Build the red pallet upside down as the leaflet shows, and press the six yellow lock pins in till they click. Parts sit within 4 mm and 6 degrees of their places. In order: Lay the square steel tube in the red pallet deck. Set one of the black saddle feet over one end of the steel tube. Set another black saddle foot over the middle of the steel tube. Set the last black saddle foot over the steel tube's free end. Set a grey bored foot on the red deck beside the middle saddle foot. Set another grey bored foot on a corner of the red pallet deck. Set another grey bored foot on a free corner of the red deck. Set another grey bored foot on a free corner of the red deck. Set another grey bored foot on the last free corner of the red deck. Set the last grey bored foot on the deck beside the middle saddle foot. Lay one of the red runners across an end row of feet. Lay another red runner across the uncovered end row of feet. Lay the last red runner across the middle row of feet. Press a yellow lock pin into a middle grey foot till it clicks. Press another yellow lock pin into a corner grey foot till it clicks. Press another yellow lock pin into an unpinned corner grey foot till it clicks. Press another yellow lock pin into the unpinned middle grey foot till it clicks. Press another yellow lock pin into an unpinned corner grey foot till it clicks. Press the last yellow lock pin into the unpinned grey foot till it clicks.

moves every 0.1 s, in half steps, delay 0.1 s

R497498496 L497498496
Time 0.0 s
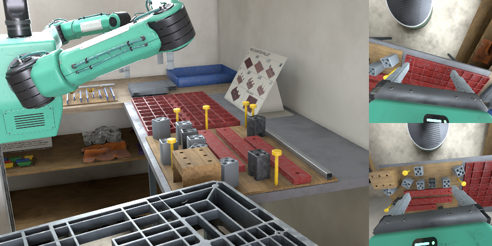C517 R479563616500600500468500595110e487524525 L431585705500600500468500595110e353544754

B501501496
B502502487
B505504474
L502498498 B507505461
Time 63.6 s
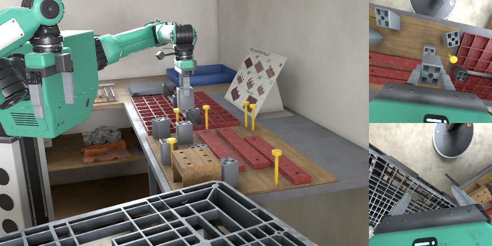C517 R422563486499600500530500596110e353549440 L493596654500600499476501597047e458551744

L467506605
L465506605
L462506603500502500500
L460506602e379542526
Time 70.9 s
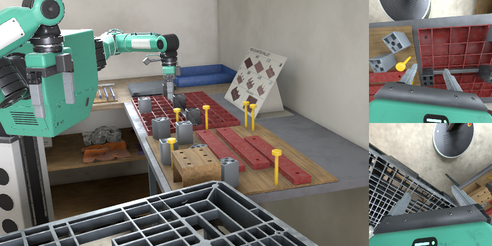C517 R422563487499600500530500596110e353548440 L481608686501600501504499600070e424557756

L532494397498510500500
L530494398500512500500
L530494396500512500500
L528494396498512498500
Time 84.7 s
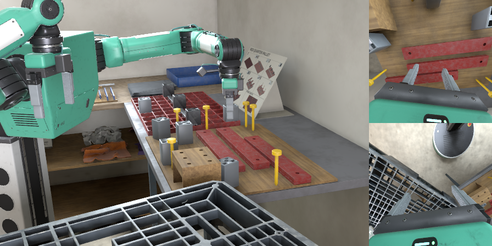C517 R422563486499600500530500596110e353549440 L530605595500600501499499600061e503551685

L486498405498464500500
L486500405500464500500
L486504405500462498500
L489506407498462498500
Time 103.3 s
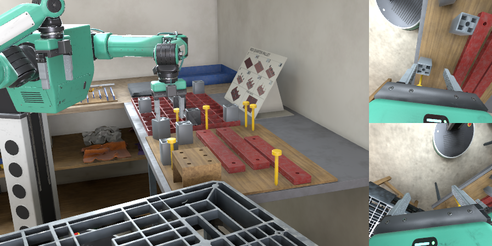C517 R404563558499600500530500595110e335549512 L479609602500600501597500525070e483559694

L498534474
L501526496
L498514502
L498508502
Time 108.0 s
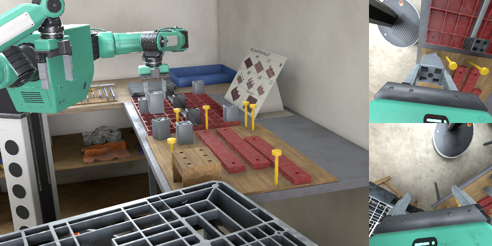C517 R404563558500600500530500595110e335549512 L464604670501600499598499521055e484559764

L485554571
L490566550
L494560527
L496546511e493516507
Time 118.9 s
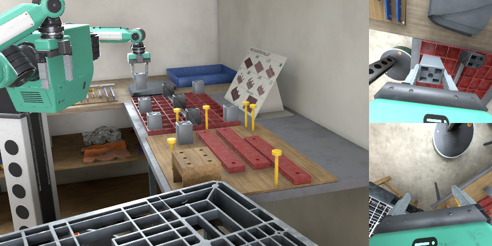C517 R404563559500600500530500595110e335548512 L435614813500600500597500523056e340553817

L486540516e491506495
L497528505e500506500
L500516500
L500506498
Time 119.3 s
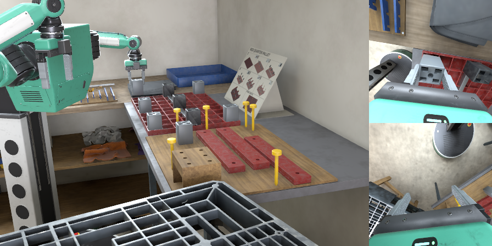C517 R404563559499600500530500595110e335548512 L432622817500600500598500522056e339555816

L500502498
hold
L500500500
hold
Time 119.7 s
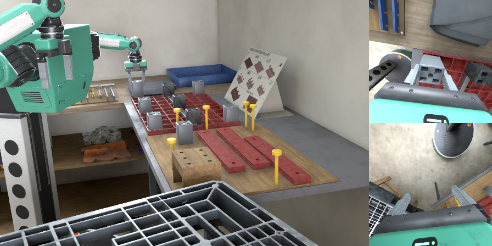C517 R404563559500600500530500595110e335548512 L432623816500600500598500522056e339555817

hold
L498498500
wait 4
L498500498
hold
hold
hold
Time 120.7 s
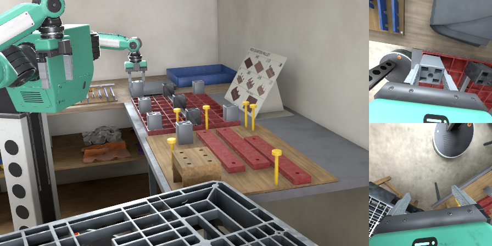C517 R404563559499600500530500595110e335548512 L432623816500600500597500522056e339555817

L498504498505500507500
L498510498508500513500
L498512498506502511500
L500510498
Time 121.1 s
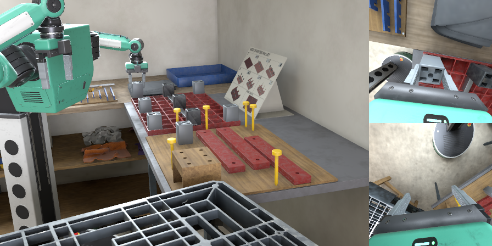C517 R404563559499600500530500595110e335548512 L431625816493600504597506522056e343553819

L504506497
L505502495500500498500
L502502498497500494500
L496506503494500491500
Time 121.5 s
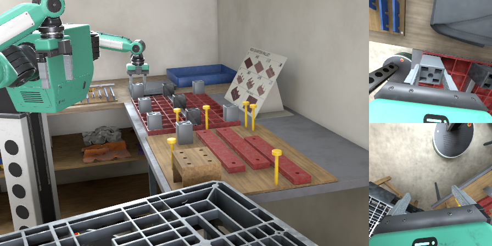C517 R404563559499600500530500595110e335548512 L432626815494600503598505522056e344553819

L491510506494500491500
L491512506495500493500e476520488
L494512503e487518494
L496512501e496506499
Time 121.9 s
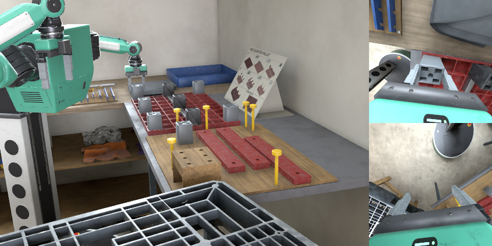C517 R404563559500600500530500595110e335548512 L431629816500600499598500522056e339557817

L498508500500500500500e504498501
hold
hold
hold
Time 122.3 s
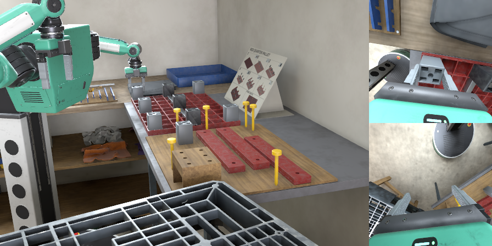C517 R404563559500600500530500595110e335548512 L431630816500600499598500522056e339556817

L498500500500500500512
hold
hold
hold
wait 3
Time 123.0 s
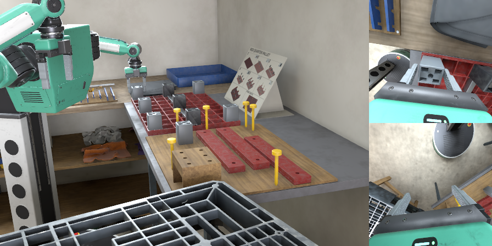C517 R404563559499600500530500595110e335548512 L431630816500600499598500522068e339556817

hold
L498486500
L498464500
L505446493
L515438481e507492505
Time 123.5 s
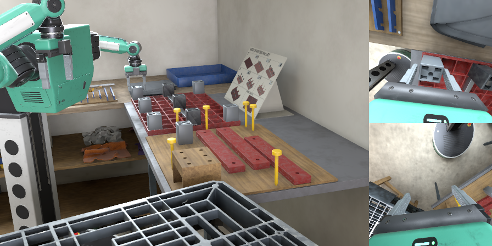C517 R404563559499600500530500595110e335548512 L431625816500600499598500522068e339554816

L530442463e531494515
Re502504500 L549452439e554496530
L560466419500500500503e573498535
L559478413e585504535
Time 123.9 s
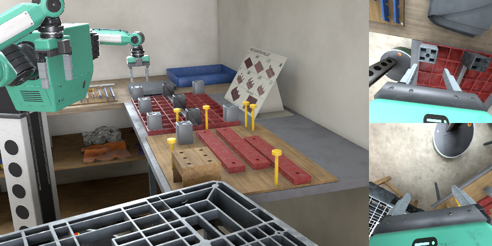C517 R403563559500600500530500595110e335549512 L439614806500600500598500522068e350553822

L556482410e593504533
L552486408e604502528
L549490405e609504525
L547490401500502500500e619504519
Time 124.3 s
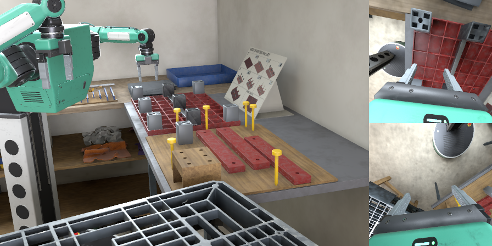C517 R404563559499600500530500596110e335549512 L452610785500600500598500522071e372554828

L545492401e624506512
L543496402
L540494400
L536494399
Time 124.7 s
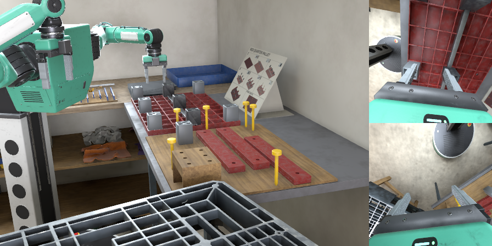C517 R404563559499600500530500595110e335548512 L462609764500600500598500521071e400555830

L534494399
L534494399
L534494397
L532494397
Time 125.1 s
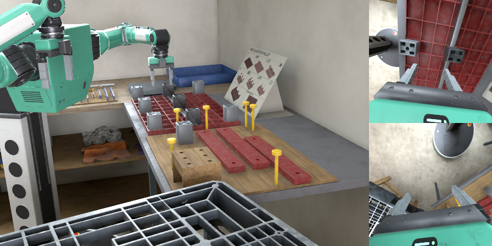C517 R404563559499600500530500595110e335548512 L470608741500600500598500521071e430557822

L530494398
L530494396e617502424
L528494396e606498420
L528494396e599498411
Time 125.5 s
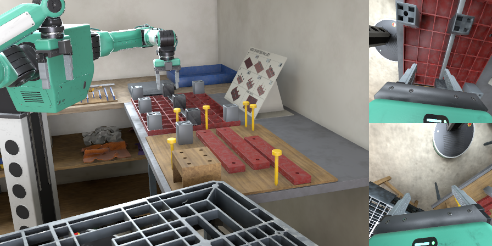C517 R404563559499600500530500595110e335549512 L477607718500600500598500521071e455558806

L525494395500502500500
L523494395
L524496397
L523496395
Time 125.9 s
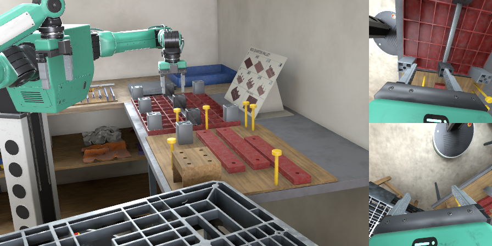C517 R404563558499600500530500595110e335549512 L483606694499600501598500520071e474558784

L521498395
L520500397e547494401
L520504397
L519506395
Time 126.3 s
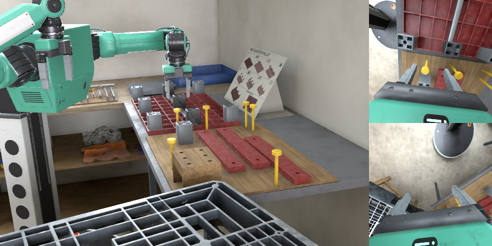C517 R404563558499600500530500595110e335549512 L488606671499600501598501520071e485558761

L520514397
L519524406
L512532427
L507536458
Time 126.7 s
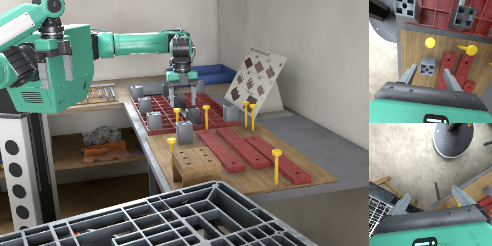C517 R404563558499600500530500595110e335549512 L492610649499600501598501520071e489561741

L503532483
L500522498
L501512504
L501504504
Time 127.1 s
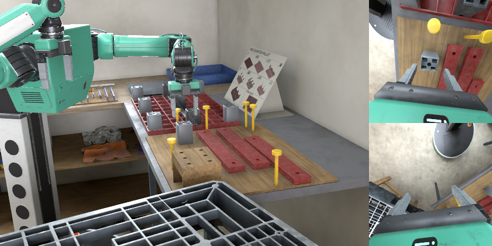C517 R404563559500600500530500596110e335549512 L493616645500600500598500520071e489564739

L498502502
hold
L498500502
hold
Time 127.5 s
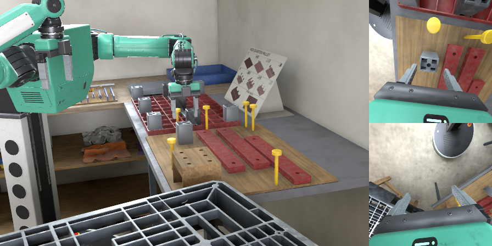C517 R404563558499600500530500595110e335549512 L493617645500600500598500520071e489564739

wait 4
L499498504
hold
L499498504
hold
hold
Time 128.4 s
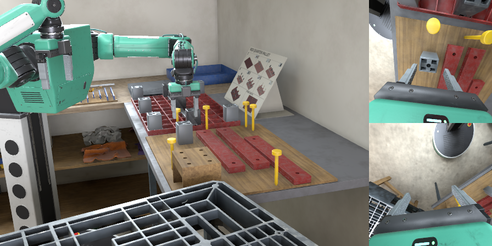C517 R404563558499600500530500595110e335549512 L493617645500600500598500520071e489564739

L492510501500498498500
L488524500500494498500e500506498
L490538500
L494546503
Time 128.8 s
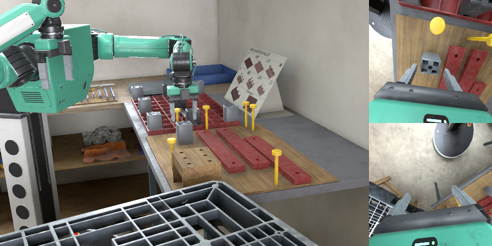C517 R404563558500600500530500595110e335549512 L491622645501600500597499523071e489565739

L496542503
L501528504
L498512502
L498502502
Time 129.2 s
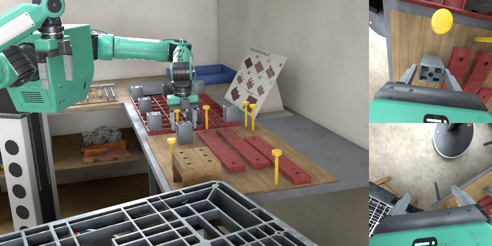C517 R404563558499600500530500595110e335549512 L491629645500600500597500523071e488569739

hold
L498498502500500500460
L500498502500500500460
L500498502500500500460
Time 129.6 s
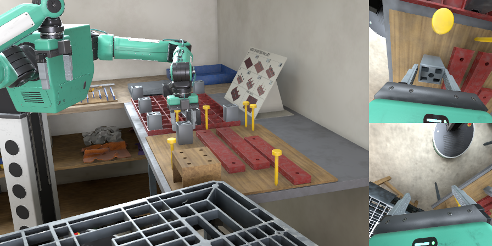C517 R404563558500600500530500595110e335549512 L491629645500600500597500523055e488569738

L498498502500500500490
L498498502500500500490
L498498502500500500490
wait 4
L498474502
L499446504
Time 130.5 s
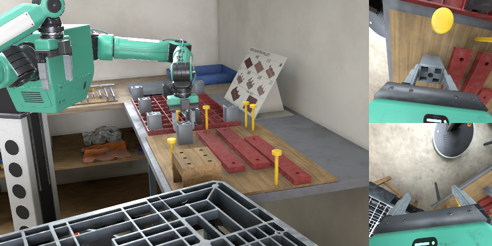C517 R404563558499600500530500595110e335549512 L491627645500600500597500523055e489568738

L502418510
L503400520e502450514
L508400539e499446533
L516412560e494458550
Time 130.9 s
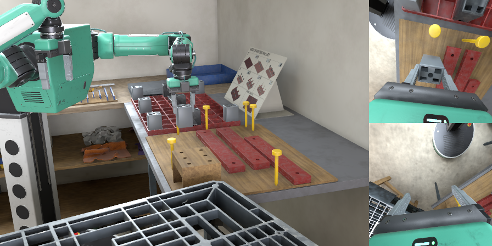C517 R404563558500600500530500595110e335549512 L492608649500600500597499523055e489558743

L522432582e488472573
L526452597e481478584
L527476605e476494589
L530490607e471504592
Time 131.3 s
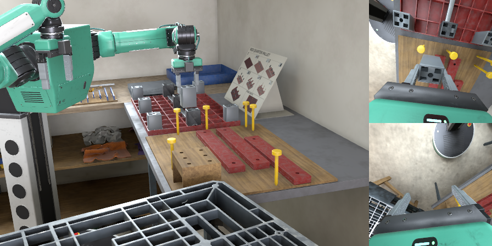C517 R404563559499600500530500595110e335549512 L498597669500600500597500523055e485554761

L530502609e465506593
L530508609500502500500e461506585
L528510609e458508580
L530510609e454510578
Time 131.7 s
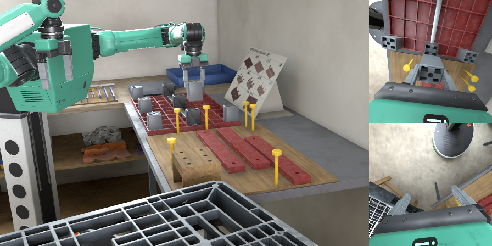C517 R404563558499600500530500595110e335548512 L505599692500600500598500522055e476555781

L530510607e454506568
L530512607e452506567
L528510609e451504561
L528512609e450504555
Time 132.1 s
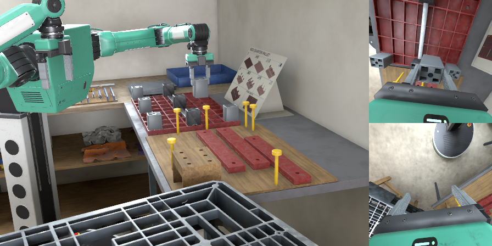C517 R404563559500600500530500595110e335549512 L512601716500600500598500522055e464557796

L528512607500502500500e453504548
L529514605e456504542
L529516603
L529518605
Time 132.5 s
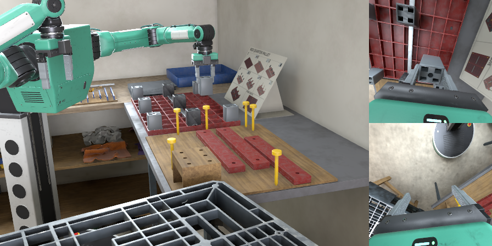C517 R404563559500600500530500595110e335549512 L519605739500600500598500521055e454558807

L527522605
L527526603
L526538595
L522546584
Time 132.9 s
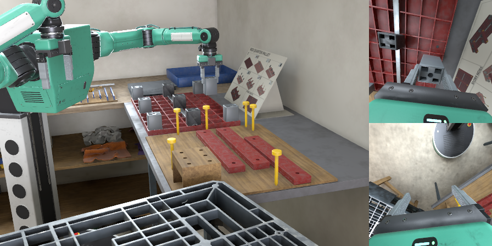C517 R404563559500600500530500595110e335549512 L525612761500600500598500521055e446559812

L513548553
L506540521
L501526504
L498514498
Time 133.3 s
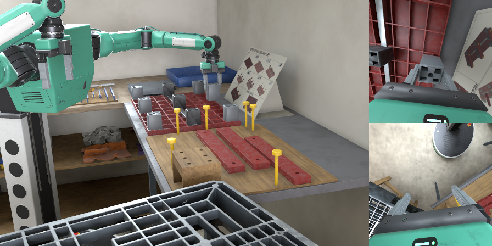C517 R404563559499600500530500595110e335549512 L528621769500600500598500521055e445561813

L496506499
L498502500
L498500500
hold
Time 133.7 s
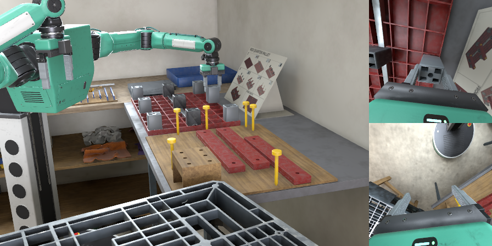C517 R404563559499600500530500595110e335549512 L527623769500600500598500521055e445561813

L498498498
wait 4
L498496498
hold
hold
L498498498
hold
hold
L498504500490502504500
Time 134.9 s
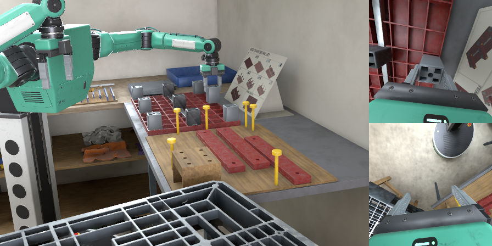C517 R404563559499600500530500595110e335549512 L527623768500600500598500521055e445561813

L498510502483502507500e502494500
L498512502e500494500
L498508500496500501500e504502497
L499504504
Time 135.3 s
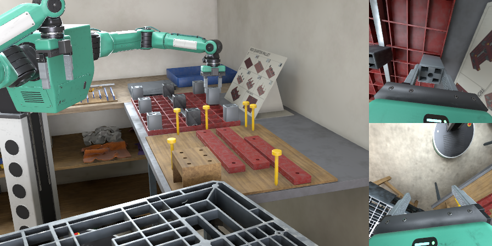C517 R404563559499600500530500595110e335549512 L527625768497600492598505520055e445561813

L501500508
L501502504506498497500
L500506498511500492500
L497510494511500492500
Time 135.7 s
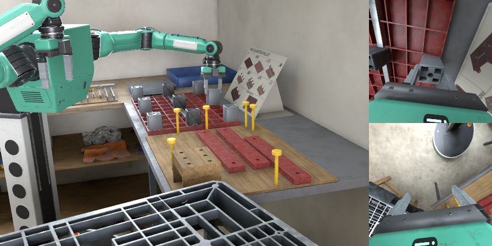C517 R404563559500600500530500595110e335549512 L527626769497600494598504521055e445561813

L497512494509500494500
L497512496
L498512498
hold
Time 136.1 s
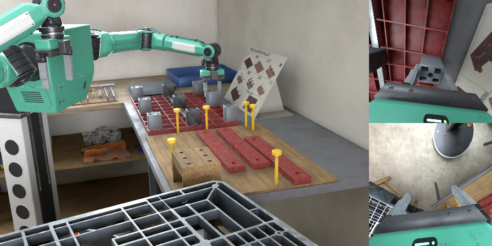C517 R404563559499600500530500595110e335549512 L527629768500600499598500521055e445562813

hold
hold
L498502500500500500512
hold
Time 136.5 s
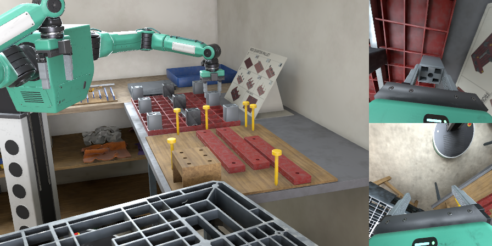C517 R404563559499600500530500595110e335549512 L527630768500600500598500521057e445562813

hold
hold
L496494501
L496476501
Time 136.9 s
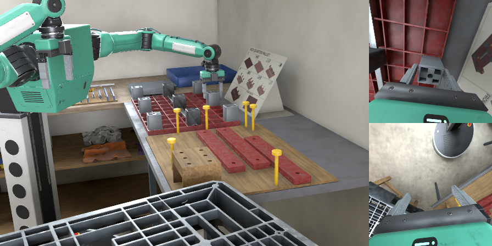C517 R404563559499600500530500595110e335549512 L527630768500600500598500521067e445562813

L498454498
L498440486
L497438468
L498446439
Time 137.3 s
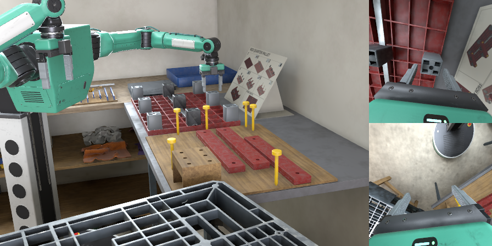C517 R404563559499600500530500595110e335549512 L527619765501600500598500521067e446560813

L496460415
L496472401e545492466
L495480395
L495486395
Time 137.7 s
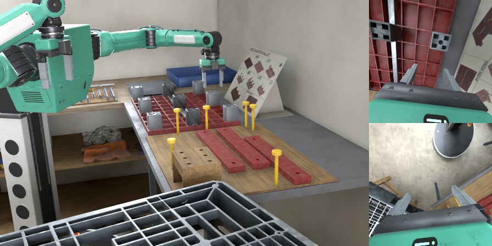C517 R404563559499600500530500595110e335549512 L526612744500600500598500521067e455559806

L495490395
L495492397
L495492395
L495494395500498500500e552496437
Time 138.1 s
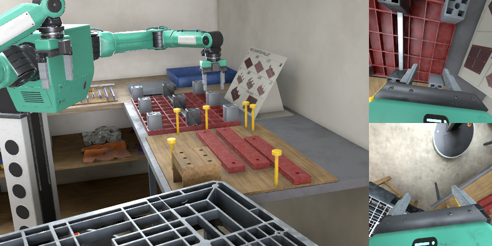C517 R404563559499600500530500595110e335549512 L526611721500600500598500521067e466560794

L495496397
L495496397
L495496397
L495498395
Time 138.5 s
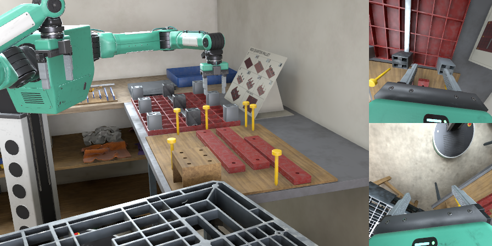C517 R404563559499600500530500595110e335549512 L525610698500600500598500522067e477560779

L495496395
L495496397e536494413
L495498397
L495498397500498500500
